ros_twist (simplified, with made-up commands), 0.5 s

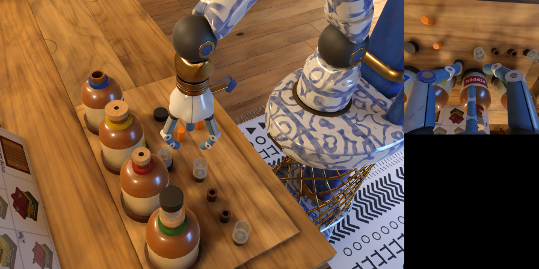R 486 20 157, 1 0 -100, 45 89 1, 50, tips 0 -33 147, 28 16 147, -29 17 147. Base. Camera 718 446 744, -34 -55 -76, -88 47 5

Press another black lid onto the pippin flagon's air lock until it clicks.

twist: {linear: {x: 0.072, y: -0.083, z: -0.106}, angular: {x: 0.01, y: 0.01, z: -0.23}}
gripper: {position: 0.050}
thumb: {thumb_x: 0.000, thumb_y: 0.000, thumb_z: 0.000}
index: {index_x: 0.000, index_y: 0.000, index_z: 0.000}
middle: {middle_x: 0.000, middle_y: 0.000, middle_z: 0.000}
cmd_vel: {linear: {x: 0.000, y: 0.000}, angular: {z: 0.000}}
